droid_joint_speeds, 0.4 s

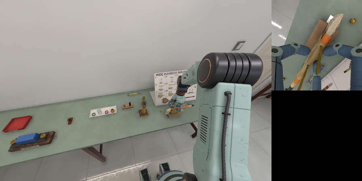R joints 26 30 99 0 51 -25, 399 -219 79, -17 1 -99, 99 -1 -17, 29, tips 0 -23 133, 19 12 132, -19 11 132. Torso joints 246. Base. Camera 54 192 698, 70 -16 -70, -22 -98 0

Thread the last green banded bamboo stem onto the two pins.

[0.01, -0.12, -0.03, 0.00, 0.15, -0.01, 0.79, 0.000, 0.000, 0.000, 0.000, 0.000, 0.000, 0.000, 0.000, 0.000, 0.000, 0.000, 0.000, 0.000]
